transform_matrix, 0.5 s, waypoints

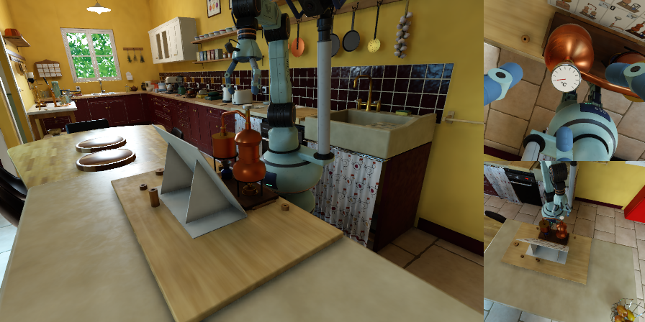R 329 215 409, 10 10 -99, -16 -98 -11, 83, tips 0 -50 146, 42 25 146, -42 24 147. Base. Camera 815 935 477, -50 -79 -34, -84 55 -4
matrix: 0.983 -0.159 0.097 0.329 -0.168 -0.981 0.098 0.215 0.080 -0.113 -0.990 0.409; gripper: 0.083; thumb: 0.000 -0.050 0.146; index: 0.042 0.025 0.146; middle: -0.042 0.024 0.147
base: 0.000 0.000 0.000

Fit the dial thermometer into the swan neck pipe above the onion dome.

matrix: 0.983 -0.159 0.096 0.318 -0.168 -0.981 0.097 0.208 0.079 -0.112 -0.991 0.477; gripper: 0.090; thumb: 0.000 -0.053 0.147; index: 0.045 0.026 0.146; middle: -0.045 0.026 0.147
